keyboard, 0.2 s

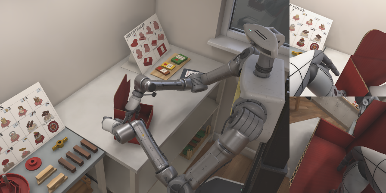R -53 1238 1262, -1 100 0, -58 0 -81, 33, tips 13 16 134, 16 84 135, 7 47 80, -11 44 72. L -140 1109 1133, 21 58 79, 97 0 -26, 25, tips 14 -22 134, 17 -78 136, 7 -47 80, -11 -43 71. Base. Camera 1257, 1 64 77, 100 -1 0

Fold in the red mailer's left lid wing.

R> x15 thumb 0 1 0 index 0 -1 0 L> f1 w6 x6 thumb 0 -1 0 index 0 3 0
